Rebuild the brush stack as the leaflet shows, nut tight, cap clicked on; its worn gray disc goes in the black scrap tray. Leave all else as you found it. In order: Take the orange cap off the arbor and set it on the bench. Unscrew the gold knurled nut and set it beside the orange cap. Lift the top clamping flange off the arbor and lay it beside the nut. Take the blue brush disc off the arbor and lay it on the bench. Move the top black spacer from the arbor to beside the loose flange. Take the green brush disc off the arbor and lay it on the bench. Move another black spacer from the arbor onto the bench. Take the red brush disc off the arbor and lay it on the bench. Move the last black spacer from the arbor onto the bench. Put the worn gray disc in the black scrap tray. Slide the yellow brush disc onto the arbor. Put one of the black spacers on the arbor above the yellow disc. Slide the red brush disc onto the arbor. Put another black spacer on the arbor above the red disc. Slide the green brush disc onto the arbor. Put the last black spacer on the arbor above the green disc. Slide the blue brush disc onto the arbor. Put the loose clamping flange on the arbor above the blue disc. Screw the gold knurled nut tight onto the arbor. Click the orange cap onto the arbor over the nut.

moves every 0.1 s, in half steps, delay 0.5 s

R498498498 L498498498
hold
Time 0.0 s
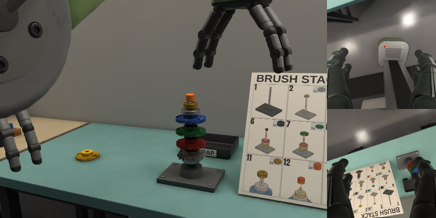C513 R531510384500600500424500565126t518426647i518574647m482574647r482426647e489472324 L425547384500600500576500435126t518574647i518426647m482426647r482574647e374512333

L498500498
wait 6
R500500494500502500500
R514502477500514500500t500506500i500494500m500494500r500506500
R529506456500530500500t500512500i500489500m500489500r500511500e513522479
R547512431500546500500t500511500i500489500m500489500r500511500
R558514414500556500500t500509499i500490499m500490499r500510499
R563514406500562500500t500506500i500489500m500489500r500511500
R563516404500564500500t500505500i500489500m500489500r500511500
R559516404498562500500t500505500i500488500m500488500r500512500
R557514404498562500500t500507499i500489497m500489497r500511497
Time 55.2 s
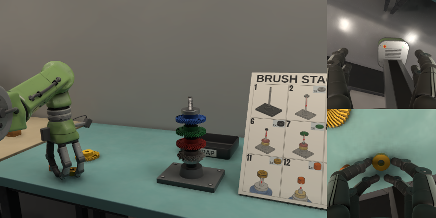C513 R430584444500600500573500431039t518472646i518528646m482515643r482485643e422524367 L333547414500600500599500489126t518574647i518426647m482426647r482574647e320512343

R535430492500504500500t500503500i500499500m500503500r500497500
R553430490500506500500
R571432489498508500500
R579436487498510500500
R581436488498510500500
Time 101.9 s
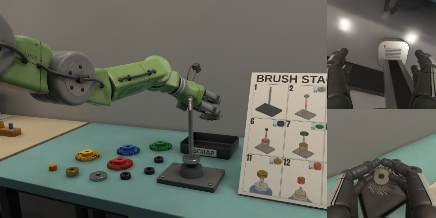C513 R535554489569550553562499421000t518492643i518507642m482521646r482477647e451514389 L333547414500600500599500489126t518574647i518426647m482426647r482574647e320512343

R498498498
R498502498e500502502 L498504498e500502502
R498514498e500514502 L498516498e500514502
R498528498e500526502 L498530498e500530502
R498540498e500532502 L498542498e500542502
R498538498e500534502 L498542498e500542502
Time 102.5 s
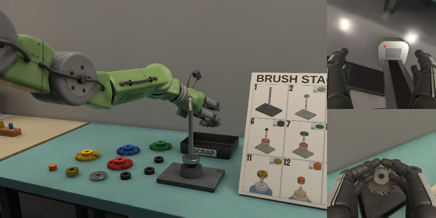C513 R535558489568550554562500422000t518492643i518507642m482521646r482477647e452514390 L333547414500600500599500489126t518574647i518426647m482426647r482574647e320512343

R498534498e500534502 L498536498e500536502
R498532498e500534502 L498534498e500534502
R498532498e500534502 L498534498e500536502
R498530498e500536502 L498534498e500534502
R498520498e498534500 L498524498e502526504
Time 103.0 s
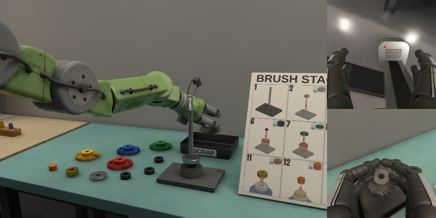C513 R535565488568550554562500422000t518492643i518507642m482521646r482477647e452519390 L333553414500600500599500489126t518574647i518426647m482426647r482574647e320518343

Re498520500 Le500512502
hold
hold
hold
hold
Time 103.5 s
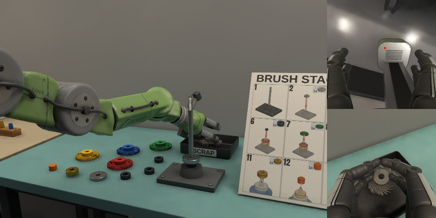C513 R535575488568550554562500422000t518492643i518507642m482521646r482477647e452529390 L333563414500600500599500489126t518574647i518426647m482426647r482574647e320528343

R498508500500500498500t500499501i500501501m500486496r500515496
R500516500t500492503i500509503m500494498r500507498
Rt500482504i500519504m500505500r500496500
Rt500479502i500523503m500510500r500491500
Rm500510500r500491500
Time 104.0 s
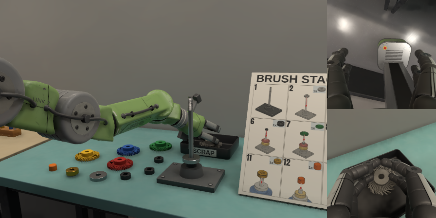C513 R535576488568550554562500422000t518492643i518507642m482521646r482477647e452532390 L333564414500600500599500489126t518574647i518426647m482426647r482574647e320529343

Rm500507500r500491500
Rt500498500m500504500
R498498498r500495500 L498496500
R498486498e500486500 L498486500e500486502
R498468498r500498500e500468500 L498470498e500470502
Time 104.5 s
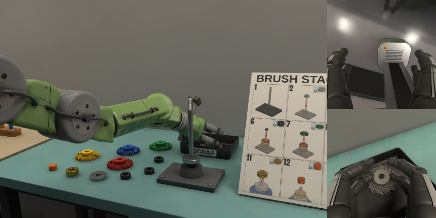C513 R535578489568550554562500422031t518475647i518522646m482526647r482475647e452532391 L333564414500600500599500489126t518574647i518426647m482426647r482574647e320529343

R498450498m500499500r500501500e500452502 L498454496e500456500
R498444498r500503500e500450500 L498448496e500450502
R498442498e500452500 L498446498e500450504
R498448498m500499500e500452502 L498452498e500452502
R498460498e502454502 L498462500e500460502
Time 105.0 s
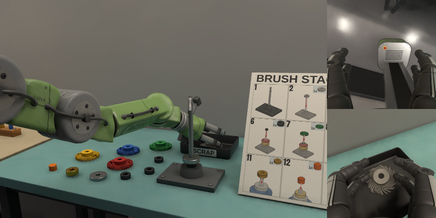C513 R535577489568550554562500422047t518468646i518531646m482533647r482466646e452531390 L333563414500600500599500489126t518574647i518426647m482426647r482574647e320528343

R498478498r500501500e502468502 L498478500e500478502
hold
hold
hold
hold
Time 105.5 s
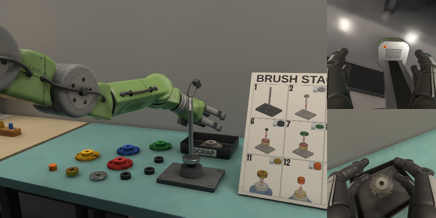C513 R535563489568550554562500422047t518468646i518531646m482532647r482468647e452519390 L333549414500600500599500489126t518574647i518426647m482426647r482574647e320515343

R498496498
R492486495
R481468489502500500500
R459464483502502500500
R433472483500504500500
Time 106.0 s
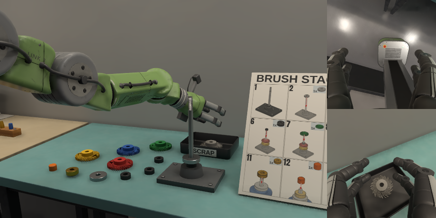C513 R535561489568550554562500422047t518468646i518531646m482532647r482468647e452515390 L333547414500600500599500489126t518574647i518426647m482426647r482574647e320512343

R413484488500506500500
R402498491500508500500 L498500498
R398508493500508500500
R398510493500510500500
R398510491500510500500
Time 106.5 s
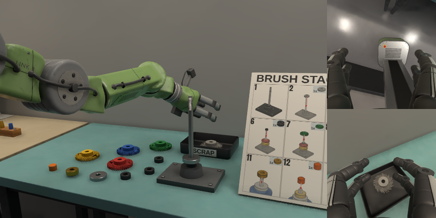C513 R529555486568550554562500421047t518468646i518531646m482532647r482468647e448517387 L333547414500600500599500489126t518574647i518426647m482426647r482574647e320512343

R400508491500508498500
R400510491500508500500
R398510493500508500500
R398508493500508500500
R398508493500508500500
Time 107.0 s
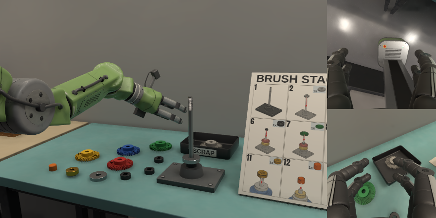C513 R500556484572550548555501417047t518468646i518531646m482532647r482468647e432526379 L333547414500600500599500489126t518574647i518426647m482426647r482574647e320512343

R398510491498510500500
R398512491498510500500
R400510493500508500500
R400508493500508500500
R402514491500508500500
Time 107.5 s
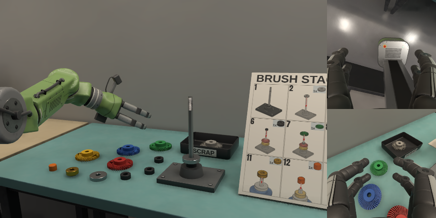C513 R475559482575550544550501413047t518468646i518531646m482532647r482468647e423528377 L333547414500600500599500489126t518574647i518426647m482426647r482574647e320512343

R410526492500508500500
R432534493
R462538495
R484532497500502502500
R496514498
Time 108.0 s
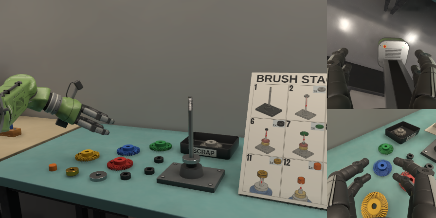C513 R448562479578550538543500410047t518468646i518531646m482532647r482468647e413527379 L333547414500600500599500489126t518574647i518426647m482426647r482574647e320512343

hold
hold
hold
hold
hold
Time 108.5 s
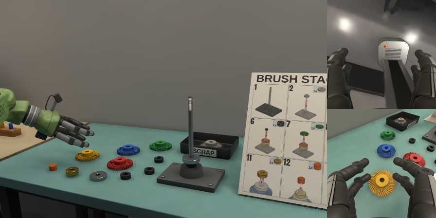C513 R435570478580549535540500408047t518468646i518531646m482532647r482468647e406526383 L332547414500600500599500489126t518574647i518426647m482426647r482574647e320512343

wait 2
R506516500
R508534503t500502500i500498500m500497500r500503500
R506540500t500508500i500492500m500492500r500508500
R502534500t500512500i500489500m500488500r500512500
R500518498t500512500i500489500m500488500r500512500
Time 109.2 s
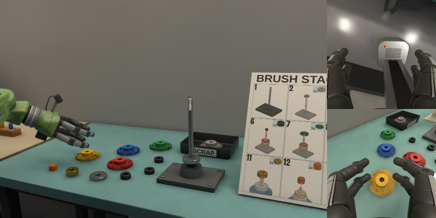C513 R435570478579550535540501408047t518468646i518531646m482532647r482468647e406526383 L333547414500600500599500489126t518574647i518426647m482426647r482574647e320512343

R500504498t500504500i500495500m500496500r500504500
Rt500500499i500497499m500495498r500505498
Rt500502498i500494497m500489496r500510496
Rt500505497i500491496m500487495r500513495
Rt500505498
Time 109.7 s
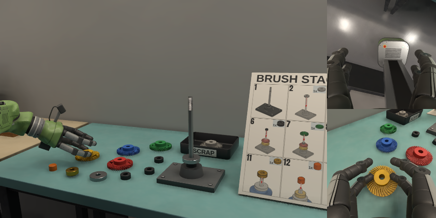C513 R437579479580550535540500408029t518478646i518523646m482524647r482477647e406526386 L333547414500600500599500489126t518574647i518426647m482426647r482574647e320512343

Ri500496499
Rt500501500i500499500
R500498496
R502482496
R504460496
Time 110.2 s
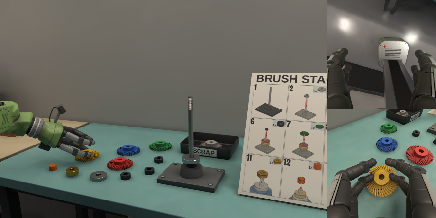C513 R436579479579550535540501408013t518484644i518513643m482522646r482478646e406526386 L333547414500600500599500489126t518574647i518426647m482426647r482574647e320512343

R515440491500502500500
R529434482500506500500
R548436473500508498500
R565440464500510498500
R571444461500512500500
R571446459500514500500
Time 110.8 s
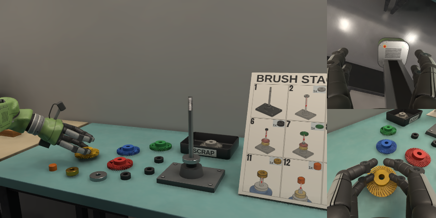C513 R437575479579550535540501408010t518486644i518511643m482522646r482478646e407526384 L333547414500600500599500489126t518574647i518426647m482426647r482574647e320512343

R571446459500514498500
R571446461500512498500
R571444461500512498500
R571444459500514498500
R571446459500514500500
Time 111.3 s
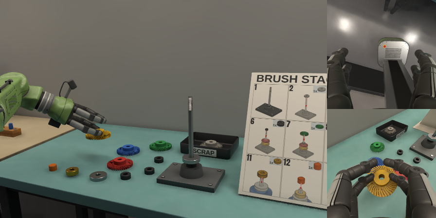C513 R450558471581550529534501406010t518486644i518511643m482522646r482478646e412527377 L333547414500600500599500489126t518574647i518426647m482426647r482574647e320512343

R571446459500512500500
R569446461500512498500
R569446461498512498500
R571444461500512500500
R571448459500512500500
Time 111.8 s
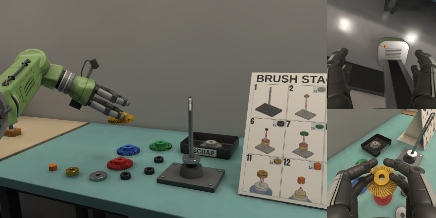C513 R470544460584550520523501403010t518486644i518511643m482522646r482478646e418526372 L333547414500600500599500489126t518574647i518426647m482426647r482574647e320512343

R571452457500514498500
R573454457500514498500
R575464455500512500500
R575478455500512500500
R556500466500510498500
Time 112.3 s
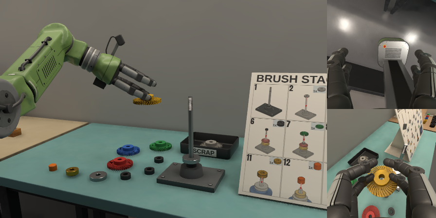C513 R492528448586550510511501401010t518486644i518511643m482522646r482478646e426522371 L333547414500600500599500489126t518574647i518426647m482426647r482574647e320512343

R534518478500506498500
R513518491
R500506496
R498500498500500500500
R498498498
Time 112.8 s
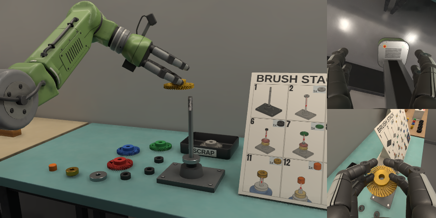C513 R512519437587550500499500400010t518486644i518511643m482522646r482478646e432520371 L333547414500600500599500489126t518574647i518426647m482426647r482574647e320512343

hold
hold
hold
hold
R498500498
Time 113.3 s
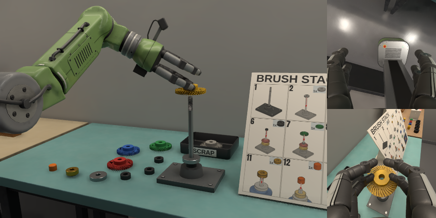C513 R515522435587550498498500400010t518486644i518511643m482522646r482478646e433521371 L333547414500600500599500489126t518574647i518426647m482426647r482574647e320512343

R498504498
R498508498
R498510498
R500508498
R500508498
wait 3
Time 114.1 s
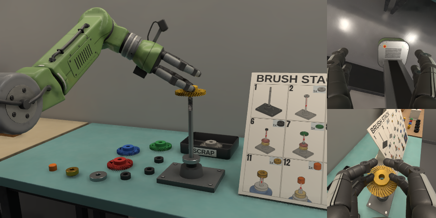C513 R515524435587550498498500400010t518486644i518511643m482522646r482478646e433521371 L333547414500600500599500489126t518574647i518426647m482426647r482574647e320512343

hold
R498498498
R496498498
hold
hold
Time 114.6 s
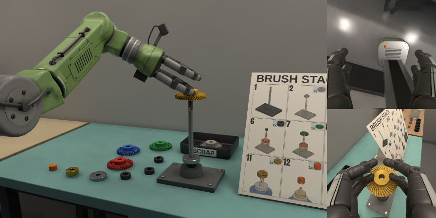C513 R515525435587550498498500400010t518486644i518511643m482522646r482478646e433522370 L333547414500600500599500489126t518574647i518426647m482426647r482574647e320512343

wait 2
R498512496
R498528496
R500544498
R500552498
R498556498
R498556498
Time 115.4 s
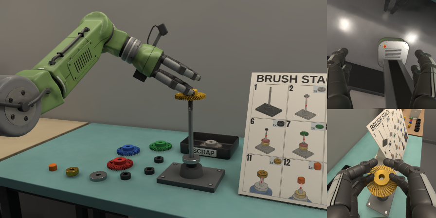C513 R515526435587550498498500400010t518486644i518511643m482522646r482478646e432522370 L333547414500600500599500489126t518574647i518426647m482426647r482574647e320512343

R498556498
R498556498
R498558498
R498556498
R498554498
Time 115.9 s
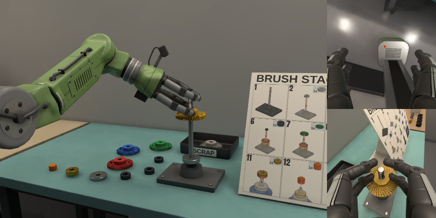C513 R515539435587550498497500400010t518486644i518511643m482522646r482478646e431526367 L333547414500600500599500489126t518574647i518426647m482426647r482574647e320512343

R498552498
R498540498t500496501i500505502m500493498r500507498
R498528498t500488502i500514503m500502499r500498499
R498514498t500484502i500519503m500509500r500492500
Rt500488502i500515502m500509501r500491501
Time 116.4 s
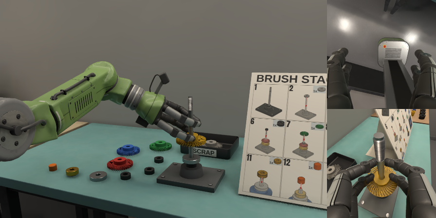C513 R515555435587550498497500400010t518486644i518511643m482522646r482478646e431530366 L333547414500600500599500489126t518574647i518426647m482426647r482574647e320512343

Rm500508501r500492501
Rm500505501
R496498498t500499500m500504500
R480490499
R458480499r500501500
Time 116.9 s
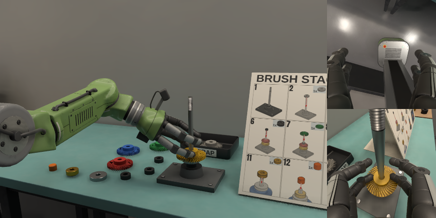C513 R515564435587550498497500400037t518472646i518526646m482527646r482473646e430532365 L333547414500600500599500489126t518574647i518426647m482426647r482574647e320512343

R442474502m500499500
R433478505m500498500
R431500515
R432526527
R437544536m500499500
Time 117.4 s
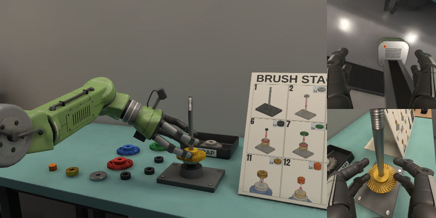C513 R510562435587550498498500400046t518469647i518531646m482534647r482467647e429532364 L333547414500600500599500489126t518574647i518426647m482426647r482574647e320512343

R445552536t500503500i500498500m500497500r500503500
R456546529t500502500
R467532520t500506499i500492499m500492498r500509498
R481516511t500501500i500499500m500499500r500501500
Rt500504499i500495499m500495499r500505499
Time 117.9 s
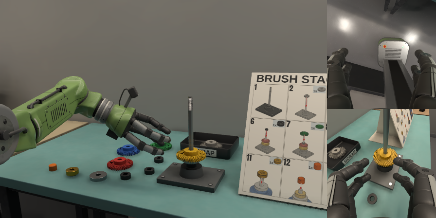C513 R492565441587550498498500400046t518469647i518531646m482532647r482468647e424532366 L333547414500600500599500489126t518574647i518426647m482426647r482574647e320512343

Rt500500501i500501501m500501501r500498501
R500498498
hold
Rt500499500r500499500
hold
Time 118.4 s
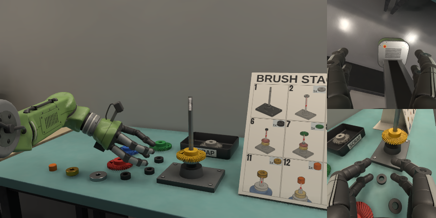C513 R485573446587550498497500400038t518473646i518527646m482527646r482474646e422532371 L333547414500600500599500489126t518574647i518426647m482426647r482574647e320512343

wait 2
R508516499
R514532499t500503500i500497500m500497500r500503500
R510536499t500509500i500491500m500491500r500509500
R504532498t500512500i500488500m500488500r500512500
R500520498t500504499i500494499m500494499r500506499
Rt500502500i500498500m500498500r500501500
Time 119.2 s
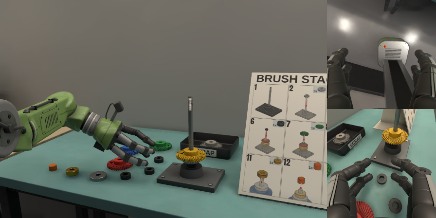C513 R485573446587550498498500400039t518472647i518527647m482527647r482472647e423532371 L333547414500600500599500489126t518574647i518426647m482426647r482574647e320512343

Rt500502499i500498499m500497499r500503499
Rt500506499i500493498m500492498r500508498
R500498498t500509497i500488496m500487496r500513496
Rt500508497i500488496m500485495r500515495
hold
